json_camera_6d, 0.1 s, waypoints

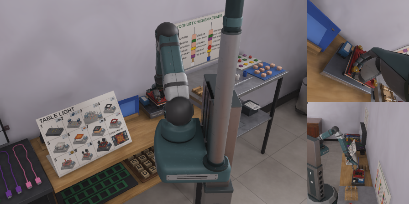R 29 -20 1719, 16 79 59, -30 -53 80, 18, tips 14 31 124, 24 64 125, 6 65 125. Base. Camera 1033, -3 -84 -54
{"arm": {"position": [0.029, -0.020, 1.719], "rotation": [-0.942, 0.298, -0.152, -0.296, -0.530, 0.795], "gripper": 0.018, "thumb": [0.014, 0.031, 0.124], "index": [0.024, 0.064, 0.125], "middle": [0.006, 0.065, 0.125]}, "base": [0.000, 0.000, 0.000]}

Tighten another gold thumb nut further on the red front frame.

{"arm": {"position": [0.029, -0.021, 1.719], "rotation": [-0.967, 0.219, -0.127, -0.229, -0.540, 0.810], "gripper": 0.002, "thumb": [0.018, 0.055, 0.115], "index": [0.022, 0.053, 0.122], "middle": [0.005, 0.052, 0.121]}, "base": [0.000, 0.000, -0.001]}
